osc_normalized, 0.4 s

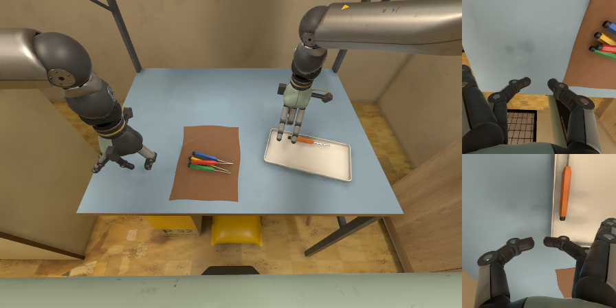R 636 -205 64, 10 -3 -99, -96 25 -11, 13, tips 0 -16 128, 23 100 132, 0 14 130, -23 101 131. L 430 249 91, 0 0 -100, -2 -100 0, 28, tips 0 24 145, 23 -103 129, 0 -22 147, -23 -103 129. Base. Camera 127 0 576, 57 -1 -82, -1 -100 0

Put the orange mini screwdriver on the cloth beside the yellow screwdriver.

[0.226, -0.332, -0.095, -0.012, -0.069, -0.063, 0.79, 0.000, 0.000, 0.000, 0.000, 0.000, 0.000, 0.000, 0.000, 0.000, 0.000, 0.000, 0.000, 0.000, 0.000, 0.000, 0.000, 0.000, 0.000, 0.55, 0.000, 0.000, 0.000, 0.000, 0.000, 0.000, 0.000, 0.000, 0.000, 0.000, 0.000, 0.000, 0.000, 0.000, 0.000]
